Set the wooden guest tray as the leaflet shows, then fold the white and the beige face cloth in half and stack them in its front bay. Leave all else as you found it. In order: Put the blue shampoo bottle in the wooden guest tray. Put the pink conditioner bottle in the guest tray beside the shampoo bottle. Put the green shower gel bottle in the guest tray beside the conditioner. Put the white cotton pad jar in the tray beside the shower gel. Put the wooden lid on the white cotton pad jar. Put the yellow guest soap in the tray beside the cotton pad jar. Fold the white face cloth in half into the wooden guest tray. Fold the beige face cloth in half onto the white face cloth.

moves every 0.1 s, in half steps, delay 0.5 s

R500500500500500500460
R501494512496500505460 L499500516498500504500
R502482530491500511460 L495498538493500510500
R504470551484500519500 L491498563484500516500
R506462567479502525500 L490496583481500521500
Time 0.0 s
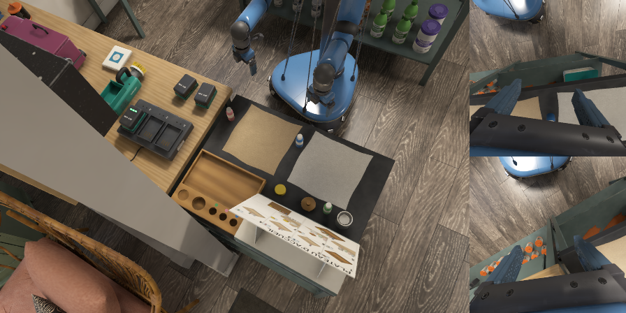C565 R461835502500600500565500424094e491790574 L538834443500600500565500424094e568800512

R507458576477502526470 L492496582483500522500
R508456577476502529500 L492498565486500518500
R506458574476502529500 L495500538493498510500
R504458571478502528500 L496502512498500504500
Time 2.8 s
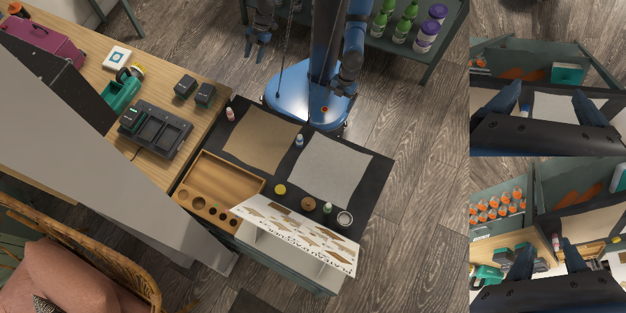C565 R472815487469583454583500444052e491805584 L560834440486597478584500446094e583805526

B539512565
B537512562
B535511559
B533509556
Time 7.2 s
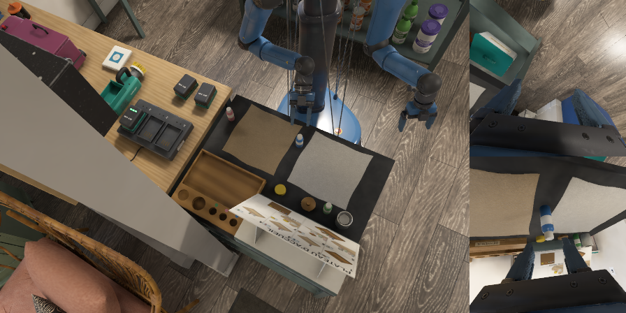C565 R516829420488567427599500484052e467807518 L629844416501597474600500504094e599814500

R500536476
R498538477
R498540477
R497540478
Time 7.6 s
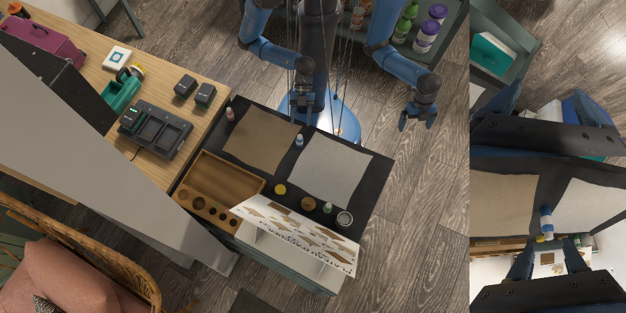C565 R516830419488567427599500484052e468807518 L629844416501597474600500504094e599814500

R496534481
R497528485
R500516493
hold
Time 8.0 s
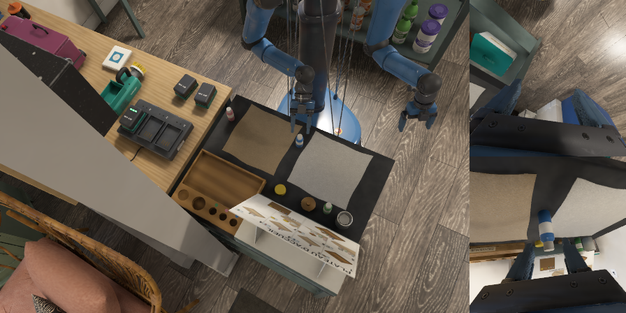C565 R516839414488567427599500484052e472808518 L629844416501597474600500504094e599814500

hold
hold
hold
R499500498500500500473
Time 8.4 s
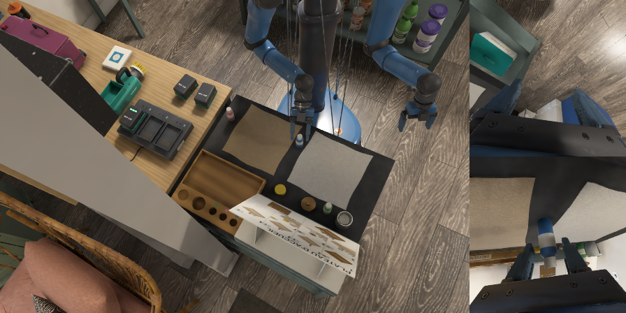C565 R515845410488567427599500484052e474809518 L629844416501597474600500504094e599814500

hold
hold
hold
hold
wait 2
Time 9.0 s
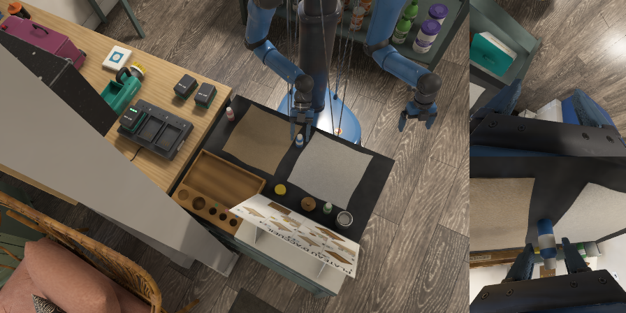C565 R515845410488567427599500484046e474809518 L629844416501597474600500504094e599814500

R501500502500500500493
R501500502500500500504
hold
hold
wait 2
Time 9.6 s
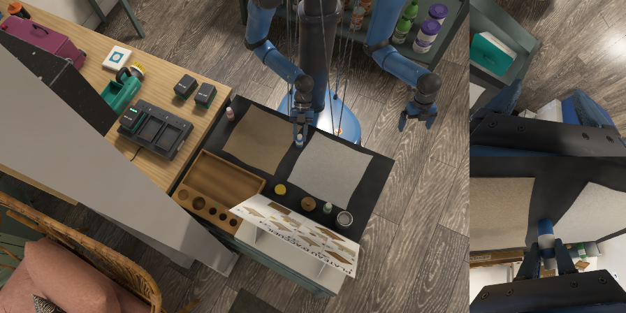C565 R515845410488567427599500484029e474809517 L629844416501597474600500504094e599814500

hold
R497476500
R492454496
R470456475500496500500
R444470456498490501500
R429478445498488501500
R424482441500488500500
R422484438498488501500
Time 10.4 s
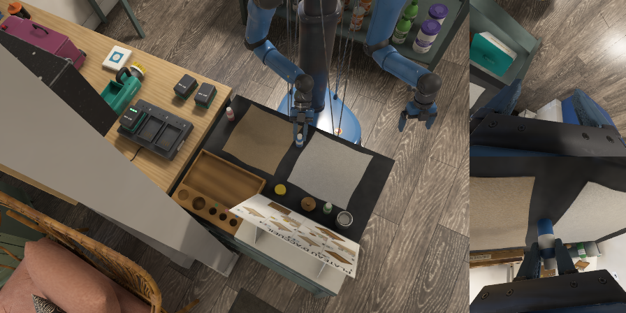C565 R515841410489567427599500484029e475809518 L629844416501597474600500504094e599814500

R422488438498488501500
R423488440498486501500
R424488438500486500500
R425488436500488500500
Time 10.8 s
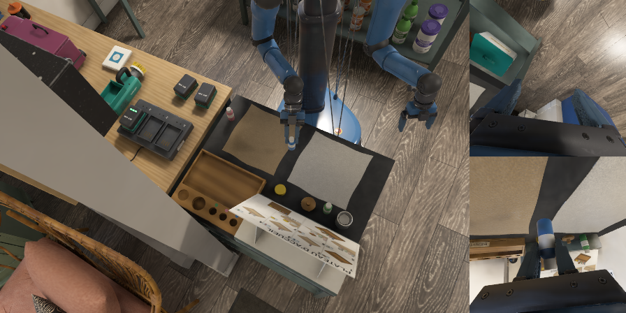C565 R502835400494567426600500492029e487810519 L629844416501597474600500504094e599814500

R426488435500488503500
R428490433500486503500
R431492431500486500500
R435492429500488500500
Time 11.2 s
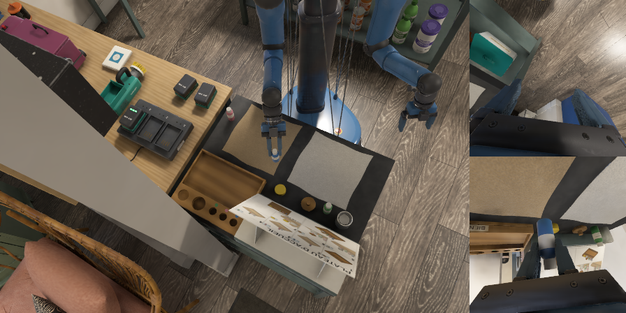C565 R485832387502567426600500502029e495813505 L629844416501597474600500504094e599814500

R437492425500488500500
R443494420500488500500
R451494417500488500500
R457496412500488500500
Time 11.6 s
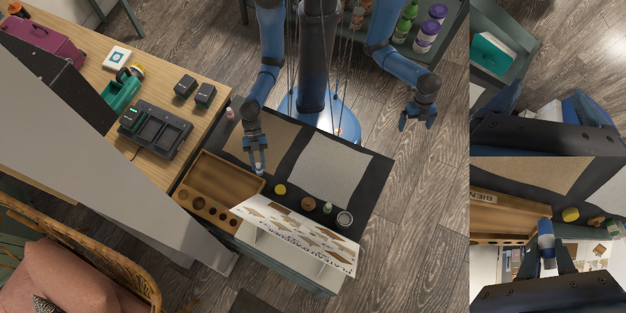C565 R468830372509567426599500513029e489814484 L629844416501597474600500504094e599814500

R462496409498488501500
R468498410500488503500
R471502415501490502500
R481514435500492500500
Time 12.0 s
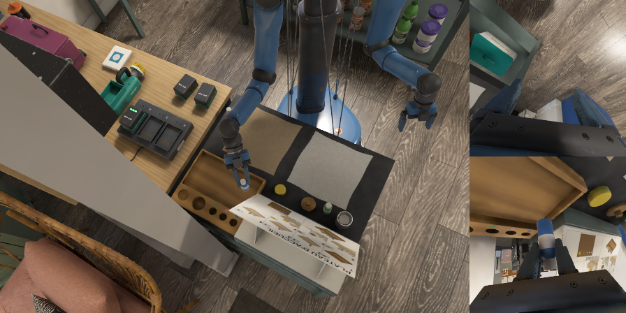C565 R455829354517567428597499523029e478808464 L629844416501597474600500504094e599814500

R491524463500496500500
R497518485
hold
hold
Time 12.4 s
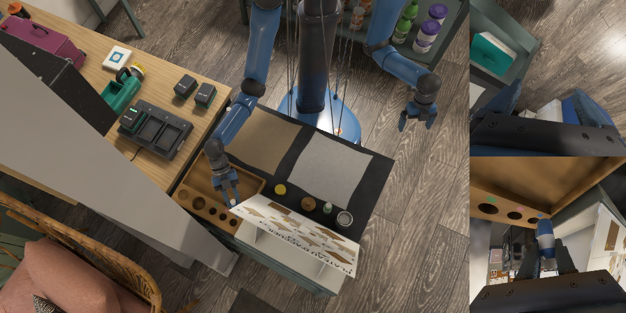C565 R447829334524567430595500532029e468796444 L629844416501597474600500504094e599814500

hold
R502512499
R500522497
R500522497
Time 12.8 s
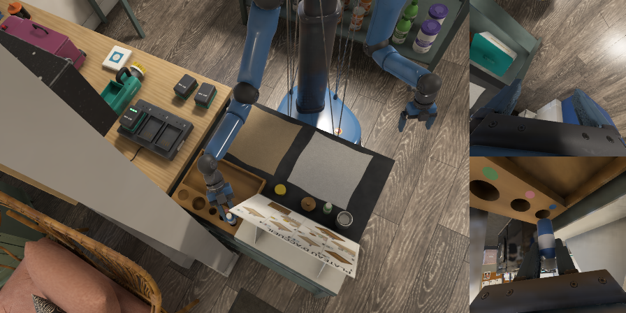C565 R444832327526567430594500535029e465791439 L629844416501597474600500504094e599814500

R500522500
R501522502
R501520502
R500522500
